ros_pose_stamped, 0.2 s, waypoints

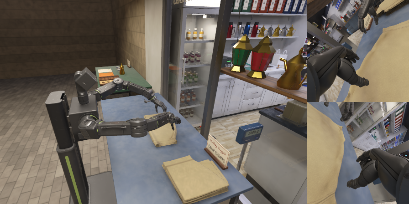R 683 -136 111, 27 4 -96, 69 68 23, 59, tips 13 3 105, 18 75 106, 3 75 105, -10 75 102, -23 76 91. L 652 86 126, 17 -10 -98, -66 73 -19, 60, tips 12 -3 105, 18 -76 106, 3 -75 105, -11 -76 102, -23 -77 91. Base. Camera 158 -1094 835, 30 85 -43, 94 -34 0
right_pose: {position: {x: 0.6826, y: -0.1361, z: 0.1113}, orientation: {x: 0.391, y: 0.910, z: 0.074, w: 0.118}}
right_gripper: {position: 0.0592}
right_thumb: {thumb_x: 0.0125, thumb_y: 0.0034, thumb_z: 0.1047}
right_index: {index_x: 0.0179, index_y: 0.0754, index_z: 0.1057}
right_middle: {middle_x: 0.0031, middle_y: 0.0751, middle_z: 0.1055}
right_ring: {ring_x: -0.0104, ring_y: 0.0754, ring_z: 0.1024}
right_little: {little_x: -0.0228, little_y: 0.0757, little_z: 0.0914}
left_pose: {position: {x: 0.6518, y: 0.0856, z: 0.1260}, orientation: {x: -0.361, y: 0.927, z: -0.079, w: 0.062}}
left_gripper: {position: 0.0602}
left_thumb: {thumb_x: 0.0123, thumb_y: -0.0027, thumb_z: 0.1049}
left_index: {index_x: 0.0179, index_y: -0.0756, index_z: 0.1057}
left_middle: {middle_x: 0.0031, middle_y: -0.0754, middle_z: 0.1055}
left_ring: {ring_x: -0.0107, ring_y: -0.0756, ring_z: 0.1020}
left_little: {little_x: -0.0229, little_y: -0.0773, little_z: 0.0909}
base: {forward: 0.0000, left: 0.0000, turn_left: 0.000}

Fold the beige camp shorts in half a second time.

right_pose: {position: {x: 0.6599, y: -0.1792, z: 0.1165}, orientation: {x: 0.245, y: 0.961, z: 0.049, w: 0.120}}
right_gripper: {position: 0.0521}
right_thumb: {thumb_x: 0.0125, thumb_y: 0.0076, thumb_z: 0.1047}
right_index: {index_x: 0.0179, index_y: 0.0739, index_z: 0.1057}
right_middle: {middle_x: 0.0031, middle_y: 0.0736, middle_z: 0.1054}
right_ring: {ring_x: -0.0104, ring_y: 0.0747, ring_z: 0.1024}
right_little: {little_x: -0.0229, little_y: 0.0770, little_z: 0.0906}
left_pose: {position: {x: 0.5856, y: 0.0192, z: 0.1365}, orientation: {x: -0.229, y: 0.972, z: -0.033, w: 0.034}}
left_thumb: {thumb_x: 0.0122, thumb_y: -0.0035, thumb_z: 0.1049}
left_index: {index_x: 0.0179, index_y: -0.0751, index_z: 0.1057}
left_middle: {middle_x: 0.0032, middle_y: -0.0756, middle_z: 0.1055}
left_ring: {ring_x: -0.0107, ring_y: -0.0753, ring_z: 0.1020}
left_little: {little_x: -0.0233, little_y: -0.0765, little_z: 0.0913}
